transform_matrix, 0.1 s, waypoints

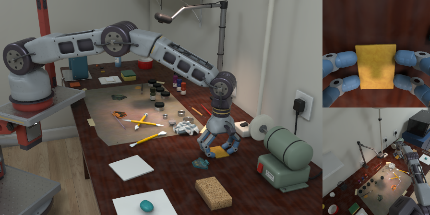R 1071 77 -3, 0 0 -100, -69 -73 0, 45, tips 18 -31 131, 18 31 131, -18 31 130, -18 -31 130. Base. Camera 1383 -991 648, -41 82 -40, 89 45 0
matrix: 0.725 -0.688 0.002 1.071 -0.688 -0.725 -0.002 0.077 0.003 0.000 -1.000 -0.003; gripper: 0.045; thumb: 0.018 -0.031 0.131; index: 0.018 0.031 0.131; middle: -0.018 0.031 0.130; ring: -0.018 -0.031 0.130
base: 0.000 0.000 0.000

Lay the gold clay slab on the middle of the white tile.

matrix: 0.725 -0.689 0.000 1.070 -0.689 -0.725 -0.003 0.077 0.002 0.002 -1.000 -0.005; gripper: 0.042; thumb: 0.018 -0.031 0.133; index: 0.018 0.026 0.129; middle: -0.018 0.026 0.129; ring: -0.018 -0.025 0.129
